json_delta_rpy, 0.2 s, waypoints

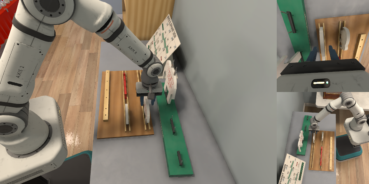R 566 -33 134, 0 0 -100, -94 33 0, 40. Base. Camera 303 -446 732, 31 60 -73, 90 -43 3

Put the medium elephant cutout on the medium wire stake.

{"arm": {"position": {"x": 1.0, "y": -0.4, "z": -20.6}, "rotation": {"roll": 0.0, "pitch": -0.1, "yaw": 0.0}}, "base": {"forward": 0.1, "left": 0.0, "turn_left": 0.0}}
